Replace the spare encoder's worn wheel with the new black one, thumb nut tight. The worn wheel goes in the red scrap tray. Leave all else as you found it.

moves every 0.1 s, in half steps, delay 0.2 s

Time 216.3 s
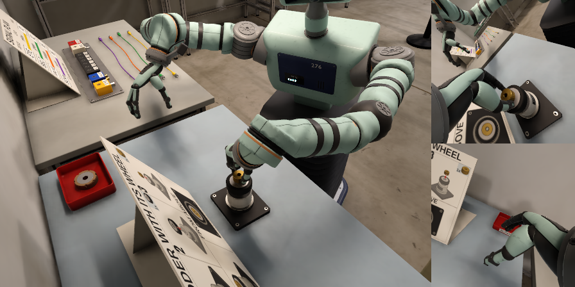C540 R455609418517591463410499456070t513498605i518581606m504581606e448594512 L506626373500600500552500415013t512478604i512442605m505462553e577602386

hold
hold
L504496502500498500500t500494499i501507499
L504496502500488500500t501500500i500501500
L504498502500454500500t500501500i500499500
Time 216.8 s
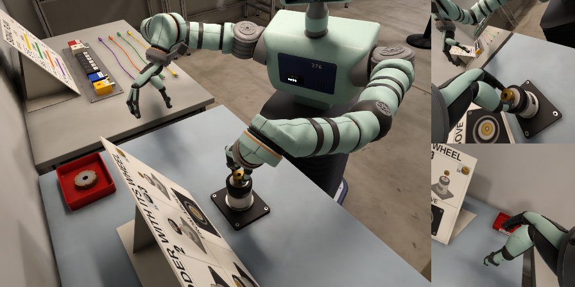C540 R455608418517591462410499456070t513498605i518581606m504581606e448594513 L506626373500600500553500415013t512478604i512442605m505462553e577602387

L506498502500420500500t500501500i500498500
L506496502500406500500t500502500i500498500
L504496502500404502500t500503500i500497500
L502496502500404502500t500505500i500496500m500501503
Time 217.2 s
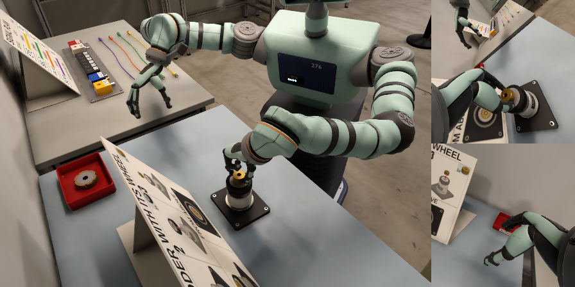C540 R455609418517591462410499456070t513498605i518581606m504581606e448594512 L507626373501600500583499445016t511480605i512440606m505462553e587606381

L502498502500404502500t501504500m500502506
L502498502500406502500i500499500m500502506
L502496502500406502500m500500506
L502496502500404500500
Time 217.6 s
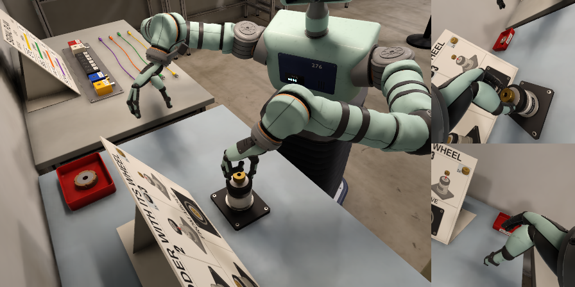C540 R455608418517591462410499456070t513498605i518581606m504581606e448594513 L507626373501600500599499515022t512484605i512436606m505464557e600603376

L502496502500404500500m500499503
L502496502500404500500
L502494502500404500500m500500501
L502494502498404500500
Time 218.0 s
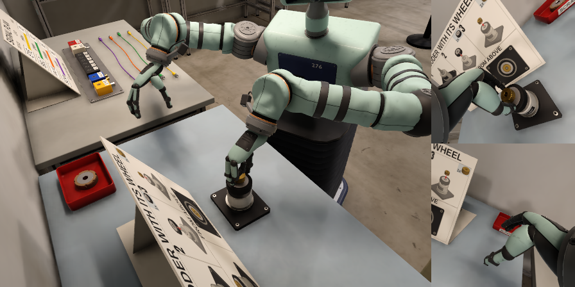C540 R455608418517591463410499456070t513498605i518581606m504581606e448594512 L507626373500600501563499577022t512484605i512436606m505463562e597593378

L502496502498404498500
L502496504500404498500
L502496504500410500500
L502494502498444500500
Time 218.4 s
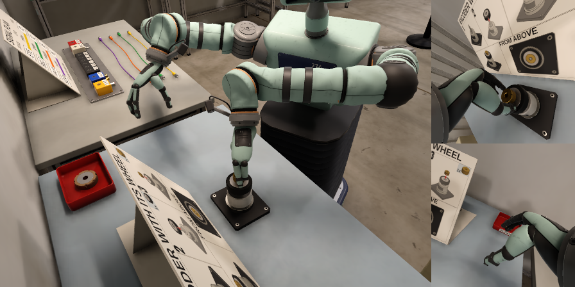C540 R455608418517591463410499456070t513498605i518581606m504581606e448594512 L507626373500600500486500599022t512485605i512436606m505463562e579579391

hold
hold
hold
Lt500497500i500504500
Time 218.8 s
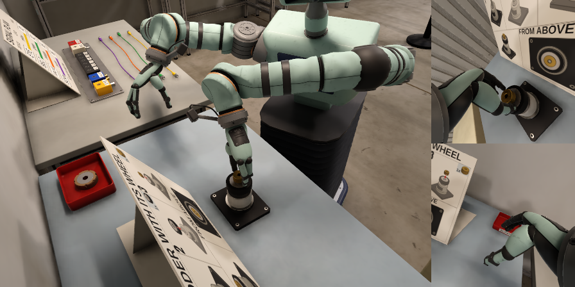C540 R455609418517591462410499456070t513498605i518581606m504581606e448594512 L506626373500600499462501592022t512485605i512436606m505463562e573576397

Lt500494500i500506500
Li500506500
Lt500495500i500506500
Lt501497499i501504499
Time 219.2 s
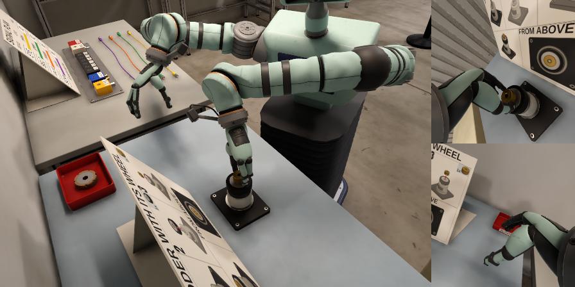C540 R455609418517591462410499456070t513498605i518581606m504581606e448594512 L506626373500600499462501593017t512481605i512440606m505463562e573576397

Lt501493498i501508498m500500498
Lt501488497i502511497m500500497
hold
L504496502500506500500t501487497i501512497m500500497
L504498502502540500500
L502498502502578500500m500500497
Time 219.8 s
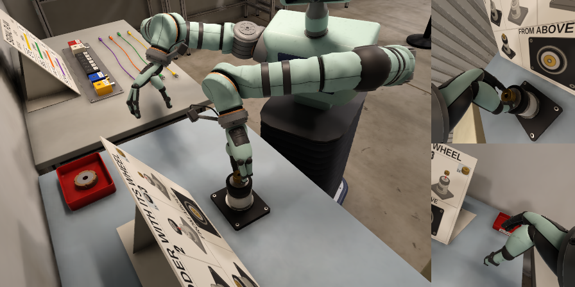C540 R455608418517591462410499456070t513498605i518581606m504581606e448594512 L507626373500600499462501593013t513479604i513444605m505463560e573577397

L504496500500594500500
L504498500500596502500
L504498502500596502500m500500498
L502496502500596500500
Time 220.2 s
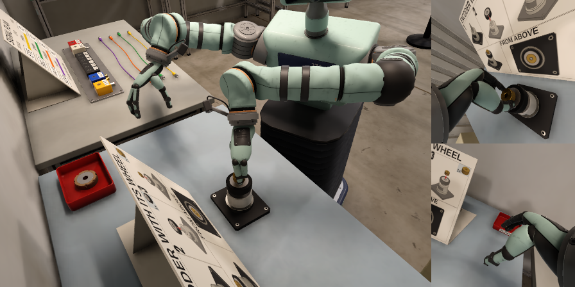C540 R455608418517591462410499456070t513498605i518581606m504581606e448594512 L507626373501600500511500599013t513479604i512443605m505463556e584581387

L502498502502596500500
L504498502502598502500t499489497i502513496m500499498
L504498502502598502500
L504498502502596500500e500556494
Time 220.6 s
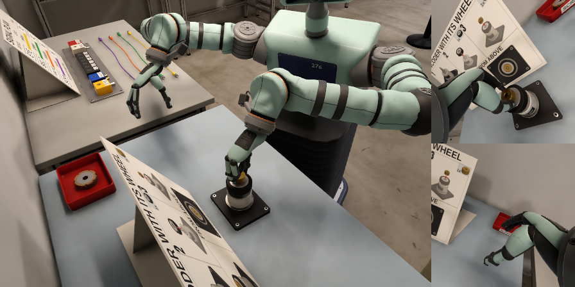C540 R455609418517591462410499456070t513498605i518581606m504581606e448594512 L506626373501600500575500566013t514478604i512443605m505463555e597594378

L502496502502596500500
L502496502502598500500
L504498502502598500500
L504498502500596500500
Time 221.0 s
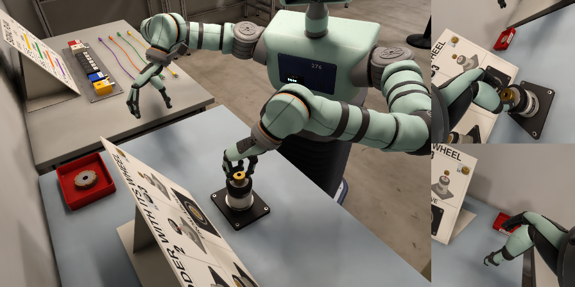C540 R455609418517591462410499456070t513498605i518581606m504581606e448594512 L506626373501600500600499498013t513478604i512442605m505462553e599604376

L504496504500596500500
L504496504500590500500
L504496504500556502500
hold
